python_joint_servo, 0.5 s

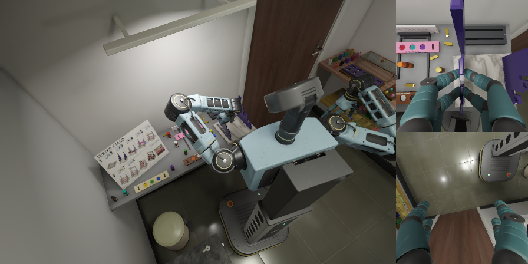R joints 108 133 -83 139 -83 112 97, 193 -453 214, 0 1 -100, 2 100 1, 112, tips 19 -66 131, 19 66 131, -19 66 131, -19 -66 131. L joints 117 27 -120 125 -105 69 19, 432 79 138, 42 7 -91, 17 -99 0, 0, tips 19 8 130, 19 -8 130, -19 -5 129, -19 4 129. Torso joints 662. Base. Camera -263 374 1061, 58 -11 -81, -29 -95 -8
right.servo_j([1.881, 2.328, -1.453, 2.425, -1.445, 1.953, 1.696])
right.gripper.move(0.112)
right.move_thumb(0.019, -0.066, 0.131)
right.move_index(0.019, 0.066, 0.131)
right.move_middle(-0.019, 0.066, 0.131)
right.move_ring(-0.019, -0.066, 0.131)
left.servo_j([2.044, 0.469, -2.096, 2.176, -1.834, 1.205, 0.337])
left.gripper.move(0.000)
left.move_thumb(0.019, 0.008, 0.130)
left.move_index(0.019, -0.008, 0.130)
left.move_middle(-0.019, -0.005, 0.129)
left.move_ring(-0.019, 0.004, 0.129)
torso.move(0.662)
base.move(0.000, 0.000, 0.000)

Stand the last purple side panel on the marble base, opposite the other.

right.servo_j([1.881, 2.329, -1.453, 2.426, -1.445, 1.953, 1.696])
left.servo_j([2.034, 0.451, -2.086, 2.177, -1.826, 1.244, 0.407])
left.move_thumb(0.019, -0.021, 0.111)
left.move_index(0.019, 0.033, 0.094)
left.move_middle(-0.019, 0.032, 0.097)
left.move_ring(-0.019, -0.029, 0.102)
